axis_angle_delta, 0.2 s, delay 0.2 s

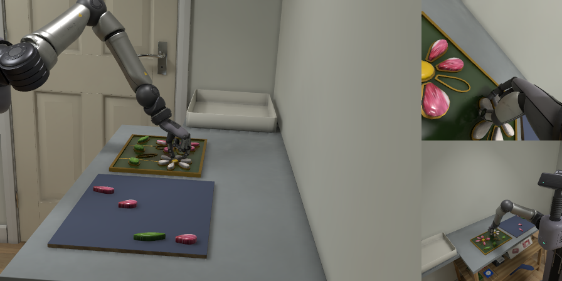R 373 -454 23, 0 0 -100, 20 -98 0, 13, tips 13 22 104, 13 57 105, 5 37 53, -8 36 47. Base. Camera -894 -1115 520, 87 38 -30, 42 -91 5

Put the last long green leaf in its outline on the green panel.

position: -0.3 -0.1 1.7; rotation: 0.09 0.00 -1.00 0.5; gripper: 1.4; thumb: 0.0 -0.2 0.0; index: 0.0 0.1 0.0; middle: 0.0 -0.1 0.8; ring: 0.0 -0.2 0.8
base: 0.0 0.0 0.0
